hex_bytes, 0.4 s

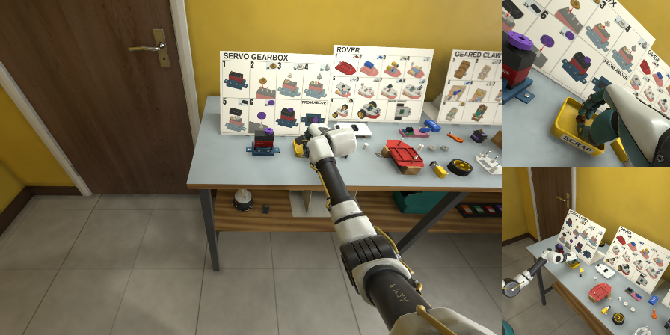R 231 529 666, -6 94 35, -1 -35 94, 14, tips 15 31 124, 24 60 126, 7 60 125, -10 41 61, -22 40 55. Base. Head -22 38. Camera 1353, 3 70 71, 100 -4 0

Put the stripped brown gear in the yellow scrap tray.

7F488D5C680080080085D7FF7558037FE8E17FE8008C780C8027FA80F7F97F8818800800800800800
